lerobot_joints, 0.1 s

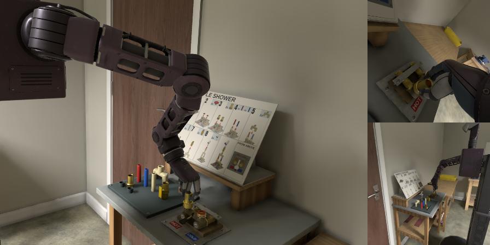R joints 78 24 -134 94 58 -80 166, 433 -194 83, 0 -1 -100, 22 -98 1, 20, tips 14 22 104, 20 56 106, 5 54 105, -9 36 47, -18 35 43. Torso joints 834. Base. Camera -124 -842 513, 61 76 -23, 79 -62 6
{"j1.pos": 78.4, "j2.pos": 23.9, "j3.pos": -133.9, "j4.pos": 94.1, "j5.pos": 58.1, "j6.pos": -79.9, "j7.pos": 166.3, "grip.pos": 25, "thumb_x.pos": 14.2, "thumb_y.pos": 22.0, "thumb_z.pos": 104.4, "index_x.pos": 19.5, "index_y.pos": 55.9, "index_z.pos": 106.1, "middle_x.pos": 4.7, "middle_y.pos": 53.9, "middle_z.pos": 104.7, "ring_x.pos": -8.9, "ring_y.pos": 36.2, "ring_z.pos": 46.6, "little_x.pos": -18.4, "little_y.pos": 34.9, "little_z.pos": 42.7, "t1.pos": 834.1, "forward.pos": 0.0, "left.pos": 0.0, "turn_left.pos": 0.0}

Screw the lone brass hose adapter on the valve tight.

{"j1.pos": 80.6, "j2.pos": 26.9, "j3.pos": -139.6, "j4.pos": 102.6, "j5.pos": 40.9, "j6.pos": -75.0, "j7.pos": 157.3, "grip.pos": 39, "thumb_x.pos": 13.2, "thumb_y.pos": 15.0, "thumb_z.pos": 104.4, "index_x.pos": 19.5, "index_y.pos": 63.9, "index_z.pos": 105.1, "middle_x.pos": 4.7, "middle_y.pos": 61.9, "middle_z.pos": 104.7, "ring_x.pos": -8.9, "ring_y.pos": 36.2, "ring_z.pos": 47.6, "little_x.pos": -18.4, "little_y.pos": 34.9, "little_z.pos": 43.7, "t1.pos": 833.0, "forward.pos": 0.1, "left.pos": -0.1, "turn_left.pos": 0.0}
